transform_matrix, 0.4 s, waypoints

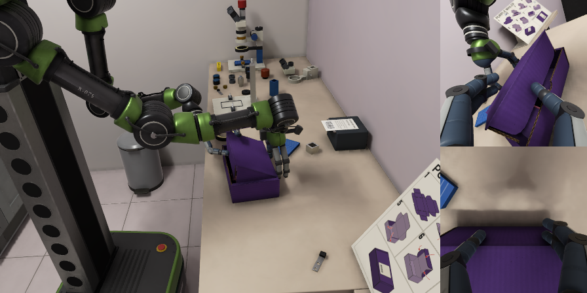R 659 3 821, 4 0 -100, 31 -95 1, 95, tips 0 -56 145, 12 55 147, -12 55 146. L 515 37 883, 85 -47 -24, -50 -56 -67, 54, tips 0 38 146, 12 -32 147, -12 -34 147. Base. Camera 627 -927 1482, -13 84 -53, 99 10 -8
right matrix: 0.951 0.307 0.036 0.659 0.307 -0.952 0.004 0.003 0.036 0.007 -0.999 0.821; gripper: 0.095; thumb: 0.000 -0.056 0.145; index: 0.012 0.055 0.147; middle: -0.012 0.055 0.146
left matrix: -0.175 -0.496 0.851 0.515 -0.689 -0.556 -0.465 0.037 0.704 -0.667 -0.244 0.883; gripper: 0.054; thumb: 0.000 0.038 0.146; index: 0.012 -0.032 0.147; middle: -0.012 -0.034 0.147
base: 0.000 0.000 0.000

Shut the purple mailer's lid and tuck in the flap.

right matrix: 0.950 0.310 0.036 0.658 0.310 -0.951 0.005 0.003 0.036 0.007 -0.999 0.821; gripper: 0.096; thumb: 0.000 -0.057 0.145
left matrix: -0.193 -0.467 0.863 0.514 -0.696 -0.555 -0.456 0.036 0.692 -0.688 -0.217 0.876; gripper: 0.046; thumb: 0.000 0.032 0.144; index: 0.012 -0.028 0.146; middle: -0.012 -0.029 0.145
